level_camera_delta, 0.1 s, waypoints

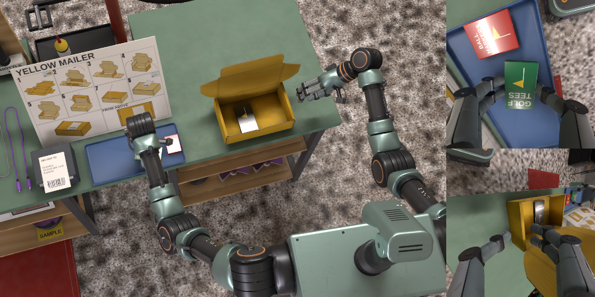R 318 1624 755, -60 79 -14, -77 -62 -18, 31, tips 0 -24 145, 12 24 147, -12 23 146. L -174 1723 597, 0 100 1, -9 1 -100, 44, tips 0 30 145, 12 -31 146, -12 -31 146. Base. Camera 2583, 3 94 34, 100 -4 0

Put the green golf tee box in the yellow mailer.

R500500500500500499501t500501500i500499500m500500500 L500498498501500501485t500488497i500510498m500510498 B500500500
